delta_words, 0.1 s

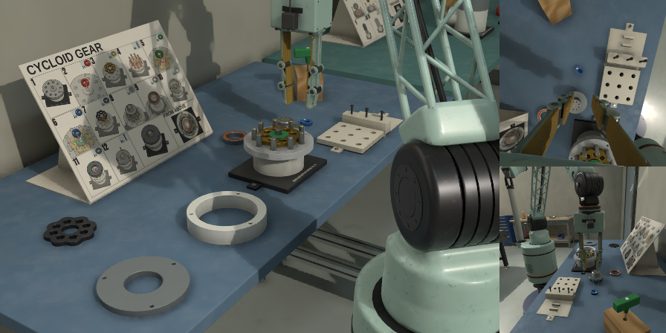R 110 550 1512, 0 100 -3, 83 -1 -56, 48. Base. Camera 653, -1 44 90, 100 2 0

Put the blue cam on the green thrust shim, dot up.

R right 16 down 22 away 49 tipaway 2 B500500500
